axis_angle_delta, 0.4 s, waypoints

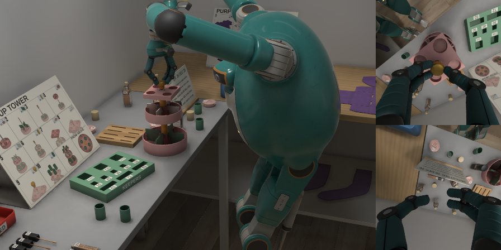R 342 -336 307, -1 0 -100, 5 100 0, 30, tips 0 -24 130, 12 23 131, -12 23 131. L 379 18 256, 0 0 -100, 86 51 0, 19, tips 0 18 145, 12 -18 146, -12 -17 146. Base. Camera 293 1791 914, 0 -91 -42, -100 2 -4

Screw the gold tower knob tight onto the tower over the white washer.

right position: 0.0 0.0 0.0; gripper: 2.9; thumb: 0.0 0.0 0.0; index: 0.0 0.0 0.0; middle: 0.0 0.0 0.0
left position: 0.0 -0.1 0.0; rotation: 0.01 0.00 -1.00 49.8; gripper: 0.4; thumb: 0.0 -1.3 -0.5; index: 0.0 1.1 -0.4; middle: 0.0 1.3 -0.4
base: 0.0 0.0 0.0
